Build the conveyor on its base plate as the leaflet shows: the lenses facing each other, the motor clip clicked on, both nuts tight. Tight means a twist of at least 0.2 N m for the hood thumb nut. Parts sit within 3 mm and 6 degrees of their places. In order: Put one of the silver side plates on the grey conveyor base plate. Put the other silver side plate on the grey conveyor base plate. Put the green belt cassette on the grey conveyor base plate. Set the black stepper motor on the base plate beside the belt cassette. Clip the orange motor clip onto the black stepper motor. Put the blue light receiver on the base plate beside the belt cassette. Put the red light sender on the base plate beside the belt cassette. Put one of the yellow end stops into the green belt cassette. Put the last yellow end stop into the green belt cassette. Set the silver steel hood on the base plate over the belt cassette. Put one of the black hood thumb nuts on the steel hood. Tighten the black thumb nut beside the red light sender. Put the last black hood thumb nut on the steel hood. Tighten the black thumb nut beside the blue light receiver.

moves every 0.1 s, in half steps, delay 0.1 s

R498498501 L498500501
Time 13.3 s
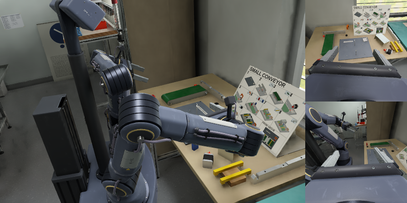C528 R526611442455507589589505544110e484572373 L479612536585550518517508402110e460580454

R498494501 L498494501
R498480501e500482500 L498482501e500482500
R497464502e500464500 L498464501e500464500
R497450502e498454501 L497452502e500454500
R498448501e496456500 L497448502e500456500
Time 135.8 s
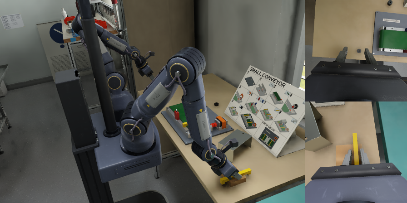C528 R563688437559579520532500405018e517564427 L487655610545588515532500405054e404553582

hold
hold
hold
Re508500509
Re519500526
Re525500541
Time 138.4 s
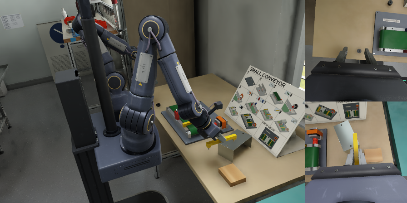C528 R554662466558579519532500405013e495546476 L487655610544588515532500405054e404553582

R468460603
R466460604
R468464603
R467470606
R466478608
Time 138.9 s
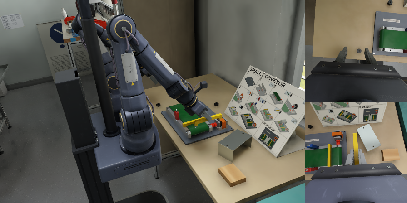C528 R545651496558579519532500405013e465543474 L487655610545588515532500405054e404553582

R466490608
R466500608
R467510606
R465516607
R464520605
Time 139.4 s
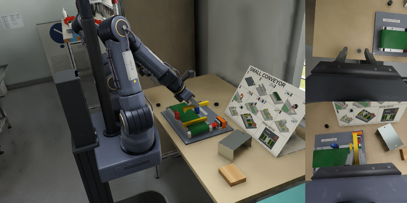C528 R537651522559579519532500405013e460545482 L487655610545588515532500405054e404553582

R466522604
R466522604e488530567
R466520604
R466520604
R468522603
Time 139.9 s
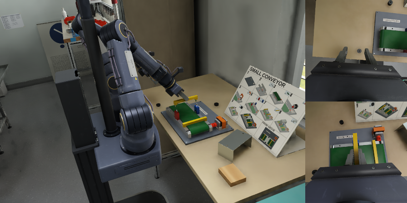C528 R528657550559579519532500405013e457552500 L487655610545588515532500405054e404553582

R470534592
R476546574
R484550543
R495546515
R502530499
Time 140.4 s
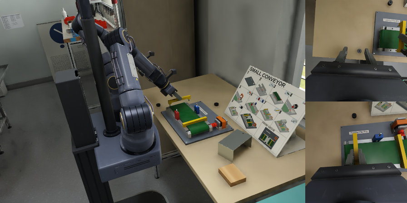C528 R522668570558579519532500405013e456563516 L487655610545588515532500405054e404553582

hold
hold
R498498497
hold
hold
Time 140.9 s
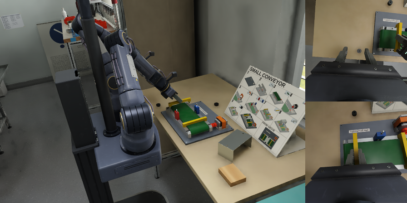C528 R522671570558579520532500405013e455566518 L487655610545588515532500405054e404553582

R501498497
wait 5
R500498496
hold
hold
hold
R502498499
R503500498500498500500
R503504498
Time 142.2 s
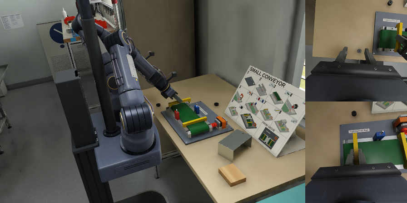C528 R522671569558579520532500405013e455565518 L487655610545588515532500405054e404553582

R502508496
R501514497
R499520498
R499520498
R499518498
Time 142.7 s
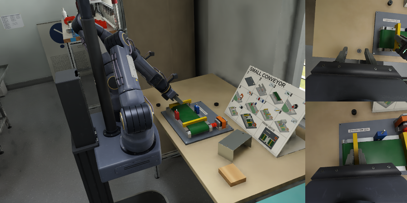C528 R523674569558579520533500406013e454568520 L487655610545588515532500405054e404553582

R499516498
R500518496
R500518496
R500512496
hold
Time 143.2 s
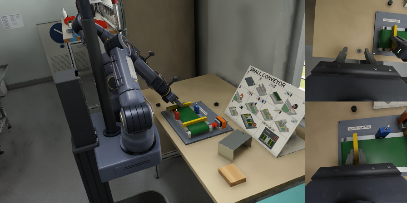C528 R523678570558579520533501405013e453571523 L487655610545588515532500405054e404553582

hold
hold
R501504494499500503519
hold
hold
hold
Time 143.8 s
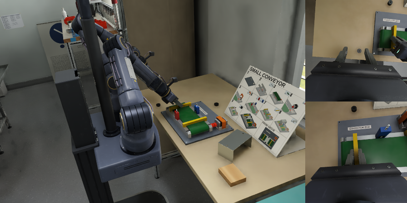C528 R523679569559578521533501405013e451572524 L487655610545588515532500405054e404553582

hold
hold
hold
hold
R493478493498502501500
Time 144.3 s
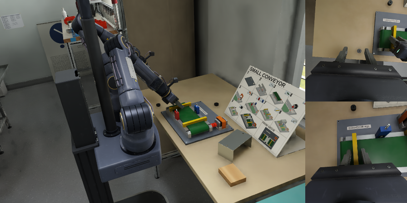C528 R523679569558579520533500405032e453572524 L487655610545588515532500405054e404553582

R489458483499506503500
R492454465500516504500e508458460
R499460449501526509500e513460461
R503464437502532511500e521460458
R505468433503536512500e526462458
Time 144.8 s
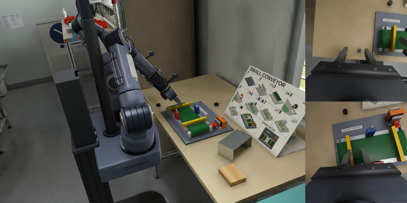C528 R521670561557582512519502402032e455563516 L487655610545588515532500405054e404553582

R505472433503536512500
R505470436503536512500
R505470433505536511500
R505468433505536511500
R504470434506536510500
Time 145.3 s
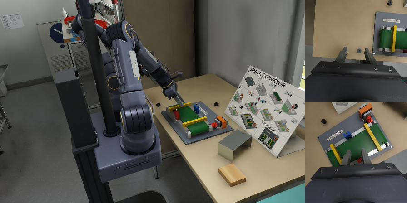C528 R523661542548588497482506402032e462552501 L487655610545588515532500405054e404553582

R503470437506536510500
R503470437507536507500
R505470436508538509500e505478452 L502498496500500500540
R504470439510536508500 L517498482500498500540
R505470436509536506500 L534498464502496499540
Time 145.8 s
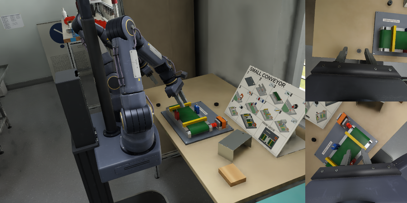C528 R524654527539592490453510412032e465547490 L488655610545588515532500405054e404553582

R506472437509536506500 L552500444502496499540
R504470439510536505500 L568500431501494497540
R504470439510536505500 L574500423499494498536
R504470439509536504500 L576498422499494498500
R504470439511536503500 L578498421501492497500
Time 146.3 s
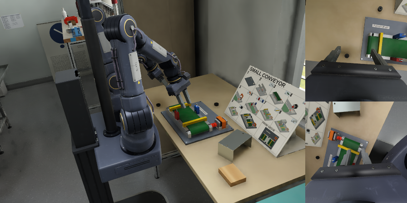C528 R525646511530595487427515434032e467542474 L504655594544588518536500407102e421547583

R505472440513536501500e500496429 L575500420501492497500
R505478440512536500500e503500430 L569502419499492498500
R504482439510536501500e512504422 L566506416499492498500
R503490437512536500500 L564508413501492497500
R503498437512536500500e558524381 L560510411501494497500
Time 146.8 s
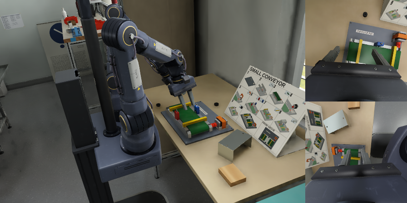C528 R526640495525596489409519463032e469542453 L523656572544587521543500410102e448546583

R503506441509532499500e594546363 L551512416501494497500
R504508446508530497500 L544512423501494497500
R505508445508532495500 L543512421501494497500
R505508440510534494500 L546512415499494498500
R506508437510536494500 L548514411499494498500e566524433
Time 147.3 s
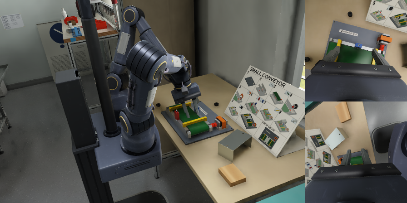C528 R528642480524597491403524494032e489555419 L537659550544586525548500412102e470549571

R506510437508536495500 L551516412501494497500
R504512439508536495500 L551516412502494499500
R505510440510536494500e470552441 L550514410501494497500
R505510440509536492500e464552447 L550514410501494497500
R504510439506536491500e456546457 L550516410499494498500
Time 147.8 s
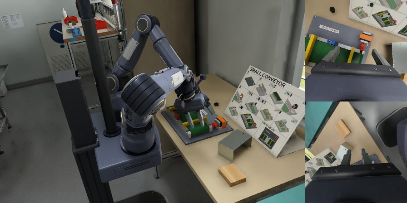C528 R530645463527596493408528529032e485570399 L551664526544585528553501415102e487557552

R504510439506536491500e451540463 L551516412499494498500
R507510439506536491500e449536468 L551514412501494497500
R507510439506536491500e446534475 L551514409501494497500
R506510437505536490500e444534478 L550516407501494497500
R506508437504536488500e444530483 L551514412501494497500
